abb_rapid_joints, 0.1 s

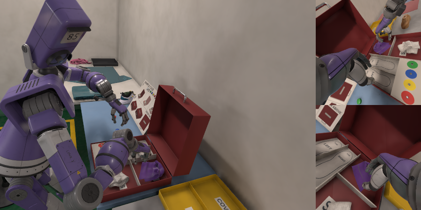R joints 37 47 -44 126 22 -73 46, 419 -146 103, 2 1 -100, 98 20 2, 34, tips 15 23 125, 24 71 125, 6 71 125, -10 40 66. L joints 75 60 -73 139 48 -65 40, 363 98 194, 0 0 -100, -77 64 0, 34, tips 15 -22 124, 24 -71 125, 7 -72 125, -10 -40 66. Torso joints 494. Base. Camera 137 -867 806, 39 81 -44, 92 -39 10
T_ROB_R: MoveAbsJ [37.3,47.1,-43.8,126.0,21.6,-73.4,46.0], vmax, fine, tool0;
T_ROB_R: g_MoveTo 33.7;
T_ROB_R: Set_thumb [14.8,22.6,124.6];
T_ROB_R: Set_index [23.7,71.1,125.4];
T_ROB_R: Set_middle [6.3,71.4,125.3];
T_ROB_R: Set_ring [-9.8,39.8,66.1];
T_ROB_L: MoveAbsJ [75.0,60.0,-72.9,139.1,48.3,-64.8,40.4], vmax, fine, tool0;
T_ROB_L: g_MoveTo 33.9;
T_ROB_L: Set_thumb [15.0,-22.4,124.2];
T_ROB_L: Set_index [23.7,-71.1,125.1];
T_ROB_L: Set_middle [6.7,-71.5,125.1];
T_ROB_L: Set_ring [-10.2,-40.2,66.3];
Set_torso [494.2];
Set_base [0.0,0.0,0.0];

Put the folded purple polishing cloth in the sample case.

T_ROB_R: MoveAbsJ [38.0,39.1,-45.6,122.7,11.9,-80.7,53.1], vmax, fine, tool0;
T_ROB_R: g_MoveTo 34.1;
T_ROB_R: Set_thumb [14.9,22.3,124.6];
T_ROB_R: Set_index [23.7,71.5,125.3];
T_ROB_R: Set_middle [6.3,71.4,125.2];
T_ROB_R: Set_ring [-9.8,40.1,65.6];
T_ROB_L: MoveAbsJ [75.0,60.1,-72.9,139.1,48.4,-64.8,40.4], vmax, fine, tool0;
T_ROB_L: g_MoveTo 33.6;
T_ROB_L: Set_thumb [15.2,-22.1,124.4];
T_ROB_L: Set_index [23.8,-70.6,125.6];
T_ROB_L: Set_ring [-10.2,-40.2,66.4];
Set_base [-0.1,0.2,0.0];
